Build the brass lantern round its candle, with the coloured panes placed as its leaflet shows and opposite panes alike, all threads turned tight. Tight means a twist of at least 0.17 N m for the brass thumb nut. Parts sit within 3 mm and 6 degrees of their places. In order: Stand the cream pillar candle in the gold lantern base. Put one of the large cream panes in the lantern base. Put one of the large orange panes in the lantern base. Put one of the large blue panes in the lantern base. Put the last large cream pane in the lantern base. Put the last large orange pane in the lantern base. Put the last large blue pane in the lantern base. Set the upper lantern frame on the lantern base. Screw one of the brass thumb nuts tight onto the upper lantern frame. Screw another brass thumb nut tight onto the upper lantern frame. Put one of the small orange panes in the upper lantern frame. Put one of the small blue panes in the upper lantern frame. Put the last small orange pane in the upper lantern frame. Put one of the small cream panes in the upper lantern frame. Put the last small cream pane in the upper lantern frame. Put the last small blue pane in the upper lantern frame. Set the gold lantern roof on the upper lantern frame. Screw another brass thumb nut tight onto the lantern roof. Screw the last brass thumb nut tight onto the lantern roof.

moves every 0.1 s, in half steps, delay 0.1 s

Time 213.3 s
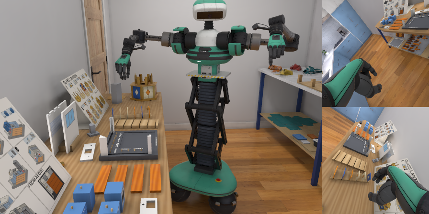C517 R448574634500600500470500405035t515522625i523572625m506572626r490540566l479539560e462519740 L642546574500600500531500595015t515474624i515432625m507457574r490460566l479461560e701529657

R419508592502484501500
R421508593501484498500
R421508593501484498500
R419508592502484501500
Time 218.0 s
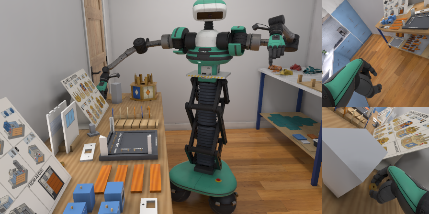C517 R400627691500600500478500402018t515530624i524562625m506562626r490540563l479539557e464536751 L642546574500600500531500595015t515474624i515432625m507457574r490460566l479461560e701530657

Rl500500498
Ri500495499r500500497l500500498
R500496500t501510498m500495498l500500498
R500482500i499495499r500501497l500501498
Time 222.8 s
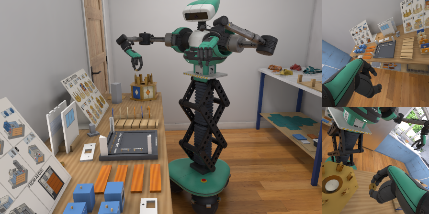C517 R460571700500600500588500453017t516530624i524562625m506562625r490543556l478542551e470525780 L553547572501600500575499566015t515474624i515432625m507457574r490460566l479461560e650530615

R503498500 B501490434
B500491442
B501492450
B501494460
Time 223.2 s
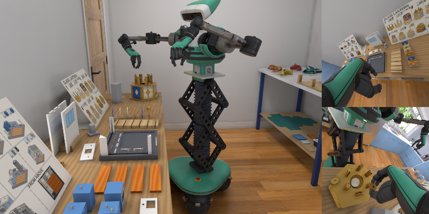C517 R456571725500600500577500437017t516530624i524562625m506562625r490543556l478542551e482525804 L523547583501600500586499551015t515474624i515432625m507457574r490460566l479461560e625530606

B500495471
Rt500511497m499493497 B500497482
hold
hold
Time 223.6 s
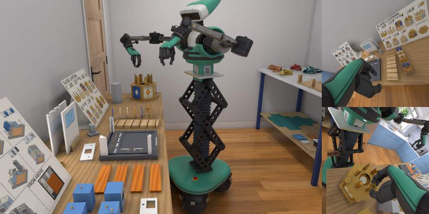C517 R456571736500600499572500431017t516530624i524562625m506562625r490543556l478542551e489525814 L512546589501600500590500544015t515474624i515432625m507457574r490460566l479461560e613530604

R502498494500498500500 B500500500
R504498481500490500500
R506496462500482500500
R513494435500468500500
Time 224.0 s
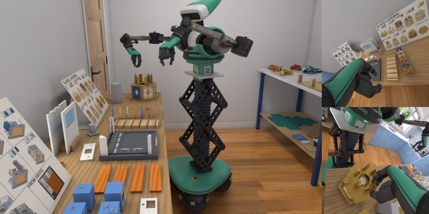C517 R456571733500600499576500435016t515530624i524562625m506561625r490543556l478542551e488525812 L512546589500600500590500544015t515474624i515432625m507457574r490460566l479461560e612530604

R521492411502456501500
R530492393502450501500e466492385
R537498388502448501500e476488375
R539526402502452501500
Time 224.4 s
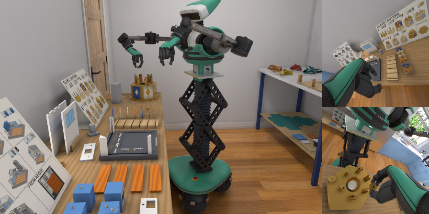C517 R461569714500600500593500463016t515530624i524562625m506561625r490543556l478542551e481524793 L512547589501600500590500544015t515474624i515432625m507457574r490460566l479461560e612530604

R533556425500462500500
R520578460500478500500
R505580486
R500566500e499524494
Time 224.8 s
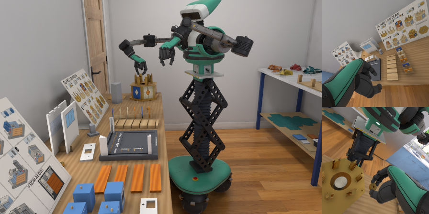C517 R467582700500600501599500485016t515530624i524562625m506561625r490543556l478542551e479528773 L512547588500600500590500544015t515474624i515432625m507457574r490460566l479461560e613530604

R502546501
R502522501
hold
R500498500
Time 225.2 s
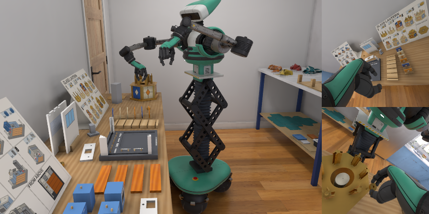C517 R467591700500600501599500485016t515530624i524562625m506561625r490543556l478542551e479532773 L512546588500600500590500544015t515474624i515432625m507457574r490460566l479461560e612530604

hold
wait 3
R500502500
R502506501
R502508501
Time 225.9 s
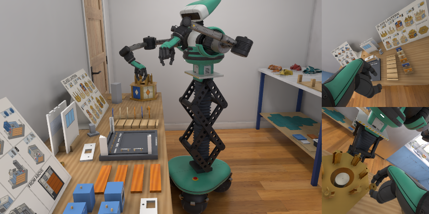C517 R467591700500600500599500485016t515530624i524562625m506561625r490543556l478542551e479532773 L512547588500600500590500544015t515474624i515432625m507457574r490460566l479461560e612530604

R502508501
R502508501
R502508501501500498500
R500510503
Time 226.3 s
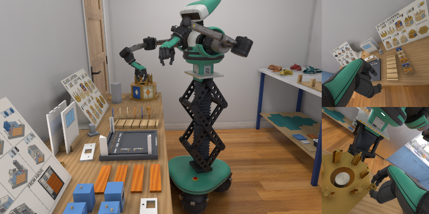C517 R467593700500600500599500485016t515530624i524562625m506561625r490543556l478542551e479533773 L512547588500600500590500544015t515474624i515432625m507457574r490460566l479461560e612530604

R502510501
R500508500
R500508500
R499510502
